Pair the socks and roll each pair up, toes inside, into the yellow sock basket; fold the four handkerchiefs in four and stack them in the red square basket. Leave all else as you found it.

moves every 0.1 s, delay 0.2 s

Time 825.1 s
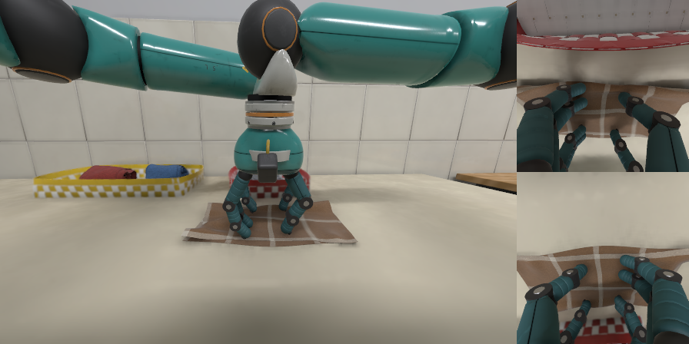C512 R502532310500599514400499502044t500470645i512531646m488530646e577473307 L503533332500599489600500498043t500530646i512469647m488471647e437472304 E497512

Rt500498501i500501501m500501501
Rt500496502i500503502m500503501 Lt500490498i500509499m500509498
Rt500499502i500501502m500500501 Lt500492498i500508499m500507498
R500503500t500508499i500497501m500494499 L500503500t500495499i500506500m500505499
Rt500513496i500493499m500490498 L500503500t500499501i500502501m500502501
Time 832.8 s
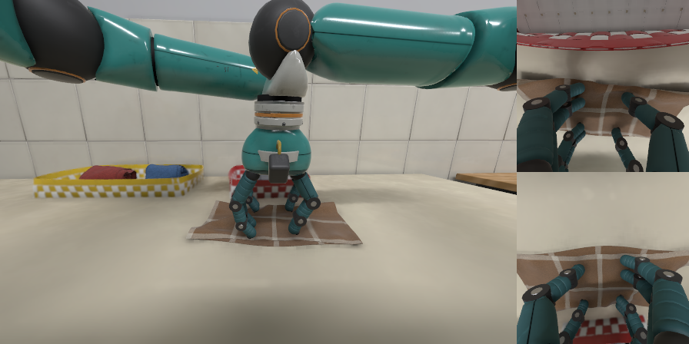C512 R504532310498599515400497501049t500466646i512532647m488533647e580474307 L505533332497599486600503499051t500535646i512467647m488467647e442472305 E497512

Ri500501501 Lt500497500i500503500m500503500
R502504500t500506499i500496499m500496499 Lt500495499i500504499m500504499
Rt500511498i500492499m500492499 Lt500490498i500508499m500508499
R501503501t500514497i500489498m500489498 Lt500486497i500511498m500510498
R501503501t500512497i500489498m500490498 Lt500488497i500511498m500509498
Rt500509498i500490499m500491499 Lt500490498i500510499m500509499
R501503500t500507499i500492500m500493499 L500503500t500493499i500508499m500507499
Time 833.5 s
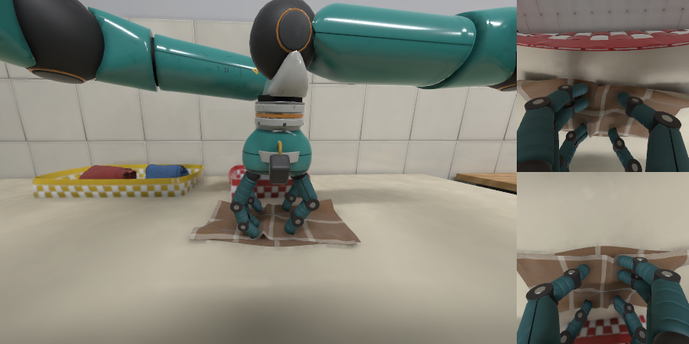C512 R504532310498599515400498502034t500475644i512526645m488526646e580474307 L505534332497599486600503499036t500526644i512473645m488474646e442472304 E497512

R501503500500500500500t500506499i500494500m500494499 L500503500t500494500i500506500m500506500
Rt500505499i500494500m500494499 L500503500t500495499i500506500m500506499
Rt500505499i500495500m500495499 L500503500t500495499i500505500m500505499
R501503500500500500500t500504500m500495500 L500504500500500501500t500495499i500505500m500505499
R501504500t500504500i500497501m500496500 Lm500504500
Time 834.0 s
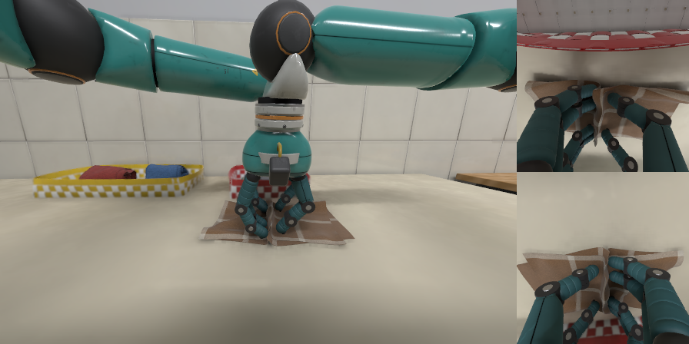C512 R504533310498599515400497502011t500487642i512514643m488515644e580474306 L505534332497599486600503499013t500514642i512485643m488484644e442472304 E497512

Rt500504500i500497501m500496500 Lt500497500i500503501m500504500
R501503501500500500500t500504499i500497501m500496500 Lt500497500i500503501m500504500
Rt500505499i500497501m500496500 Lt500497500
R502504500500500501500i500497500 L500503500499500501500t500496500i500502501m500504500
Rt500505498i500497500m500496499 Lt500496499i500503500m500504499
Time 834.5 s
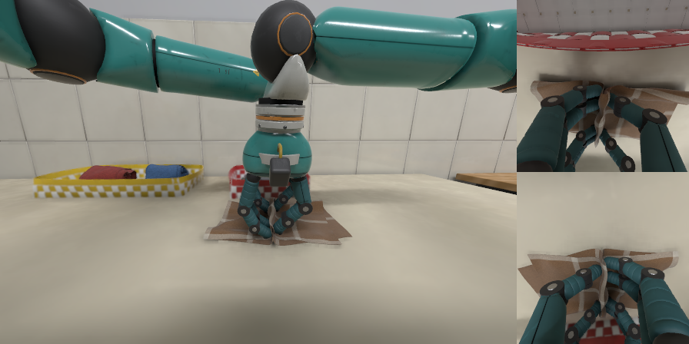C512 R504533310497599515400497502001t500491642i512508643m488509644e580474306 L504534332496599486600504499002t500509641i512491643m488490644e442472304 E497512

R501504500t500506498i500496500 L501504500500500501500t500495499m500504499
L500504500i500504500m500504499
hold
Rm500496499 Lt500495498m500505498
L500504500t500494498i500505499
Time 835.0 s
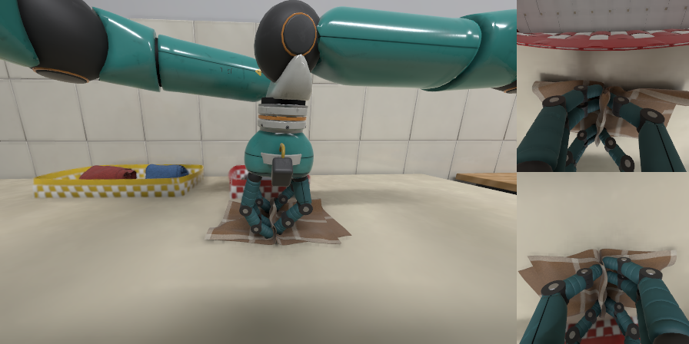C512 R504533310496599515400496502000t500491642i512507643m488508644e581474306 L505534332495599486600505499000t500508642i512492643m488491644e443472304 E497512

Rt500506498i500496500
Rm500495498
R501504500
Rt500507497i500495499 Lm500505499
hold
hold
Lm500506498
Li500506499
hold
Lt500493497
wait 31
R502504500 L501504500
R503504500i500496499 L503504500t500494498i500505499m500505498
R504504500t500502500i500500501m500498500 L504503500t500498499i500502500m500502499
R505504500t500496501i500506502m500504501 L503504500t500504502i500496502m500496501
Rt500493503i500508503m500506502 L503504500t500507502i500494502m500494501
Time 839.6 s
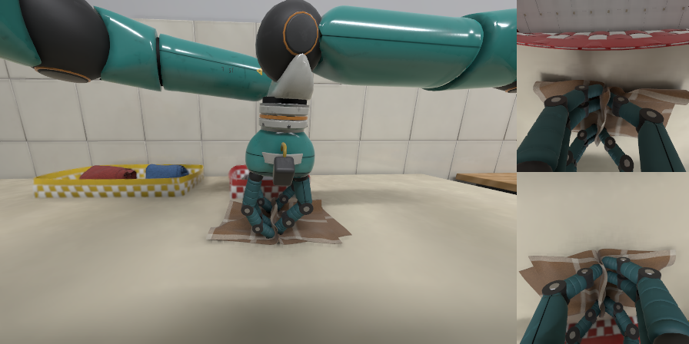C512 R505533310496599515400495502000t500491643i512507644m488508645e582474306 L505534332495599486600505499000t500509643i512492644m488492645e444472304 E497512

R504504500t500490503i500510503m500509502 L503504500t500510503i500490503m500491502
R504504500t500489502i500511503m500506501 L503504500t500510502i500490502
R504504500t500487502i500513503m500506500 L502504500t500512502i500488502m500494501
R504504500t500487502i500513503m500503500 L502504500t500511502i500489502m500497500
Rt500487502i500514503m500504500 L502504500t500512502i500488502m500497500
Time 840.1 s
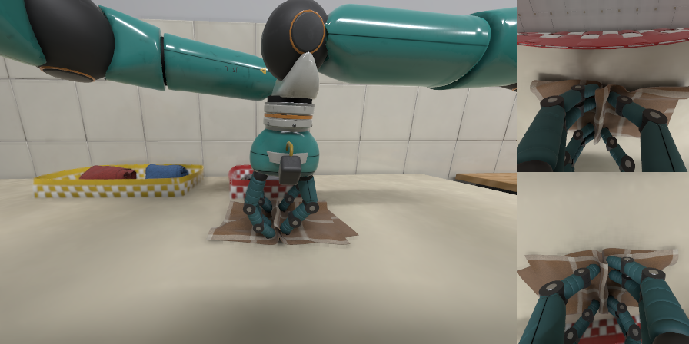C512 R506532310496599515400496502012t500485644i512513645m488516647e583474306 L507534332495599486600505499014t500515644i512486646m488484647e445472304 E497512

R503505500499500499500i500512502 L503504500t500510502
R503504500t500491502i500510502 L502505500499500499500t500509502i500493501m500498500
Rt500494501i500506501m500499500 L501505500
Rt500504500i500497500m500495499 Lt500499500i500502499m500503499
Rt500510497i500491498m500492497 L500505500500500501500t500492498i500507498m500507498
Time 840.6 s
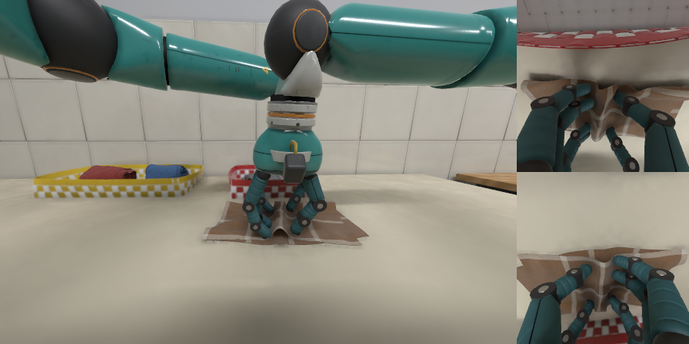C512 R507532310496599514400496502029t500476645i512523646m488520647e584474305 L508533332496599486600504499030t500525645i512475647m488480647e446472304 E497512

Rt500514496i500488497m500490497 Lt500486496i500511497m500511497
L499504500t500487496i500511497m500509497
Rt500504499i500496500m500497500 Li500507499
Rt500500501i500499501 Lt500497500m500503500
R501501500 Lt500500501i500501501
